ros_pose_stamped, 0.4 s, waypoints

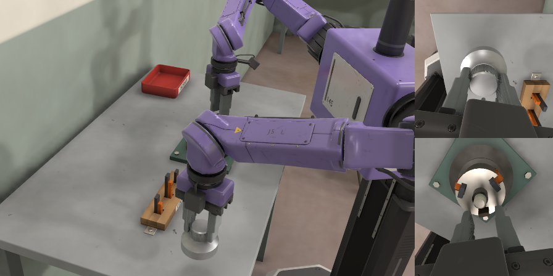R 389 -174 130, -1 0 -100, 35 -94 -1, 33. L 521 255 115, 0 -1 -100, 77 -64 0, 40. Base. Camera 674 861 722, -20 -82 -54, -98 19 7
right_pose: {position: {x: 0.3894, y: -0.1744, z: 0.1298}, orientation: {x: -0.984, y: -0.178, z: 0.004, w: 0.003}}
right_gripper: {position: 0.0331}
left_pose: {position: {x: 0.5207, y: 0.2554, z: 0.1155}, orientation: {x: 0.905, y: 0.425, z: -0.002, w: 0.003}}
left_gripper: {position: 0.0402}
base: {forward: 0.0000, left: 0.0000, turn_left: 0.000}

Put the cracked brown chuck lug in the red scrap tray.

right_pose: {position: {x: 0.3885, y: -0.1743, z: 0.1129}, orientation: {x: -0.984, y: -0.178, z: 0.003, w: 0.003}}
left_pose: {position: {x: 0.5204, y: 0.2554, z: 0.1162}, orientation: {x: 0.905, y: 0.425, z: -0.002, w: 0.003}}
left_gripper: {position: 0.0302}
base: {forward: -0.0001, left: 0.0000, turn_left: 0.000}
